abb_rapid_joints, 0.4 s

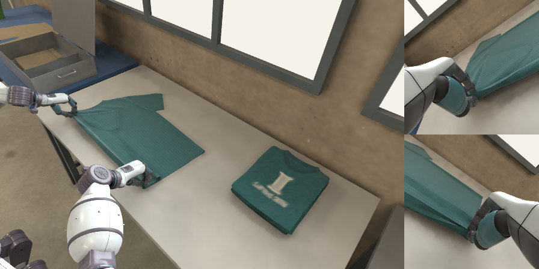R joints 92 79 -63 140 -148 68 -109, 632 -298 834, 26 -1 -97, 97 -4 26, 0, tips 21 53 151, 26 72 154, 6 68 153. L joints 85 80 -54 136 36 -62 64, 658 315 838, 26 -1 -97, -97 3 -26, 0, tips 24 -53 150, 32 -72 154, 6 -71 153. Torso joints 273. Base. Camera 294 -903 1709, 56 48 -68, 67 -74 3
T_ROB_R: MoveAbsJ [91.6,79.2,-62.8,140.4,-147.8,68.4,-108.6], vmax, fine, tool0;
T_ROB_R: g_MoveTo 0.0;
T_ROB_R: Set_thumb [20.9,53.4,150.9];
T_ROB_R: Set_index [26.0,71.9,154.4];
T_ROB_R: Set_middle [6.1,67.9,153.1];
T_ROB_L: MoveAbsJ [84.7,79.6,-54.1,135.9,36.4,-62.0,63.5], vmax, fine, tool0;
T_ROB_L: g_MoveTo 0.0;
T_ROB_L: Set_thumb [24.3,-52.8,149.8];
T_ROB_L: Set_index [31.5,-72.5,153.8];
T_ROB_L: Set_middle [6.0,-71.1,153.3];
Set_torso [272.6];
Set_base [0.0,0.0,0.0];

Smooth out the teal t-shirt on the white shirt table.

T_ROB_R: MoveAbsJ [91.4,79.6,-62.9,140.6,-147.3,68.2,-108.5], vmax, fine, tool0;
T_ROB_R: Set_thumb [26.1,82.8,136.5];
T_ROB_R: Set_index [28.8,46.6,143.5];
T_ROB_R: Set_middle [6.7,58.8,148.5];
T_ROB_L: MoveAbsJ [84.5,79.8,-54.2,136.2,36.6,-62.1,63.6], vmax, fine, tool0;
T_ROB_L: Set_thumb [26.1,-79.0,136.8];
T_ROB_L: Set_index [29.0,-50.3,144.2];
T_ROB_L: Set_middle [6.5,-61.4,148.8];
Set_base [-0.1,-0.1,0.0];
